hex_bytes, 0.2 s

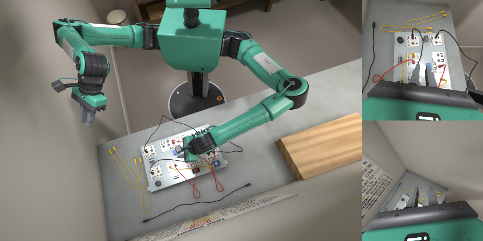R -387 554 241, -40 71 -58, -82 0 57, 22. L -89 866 189, -58 81 -4, -9 -2 100, 15. Base. Camera 1033, -9 92 39, 100 10 0

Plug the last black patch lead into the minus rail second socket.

800800800800800800CC35DA6AF6B283A57B79DDC6800800800
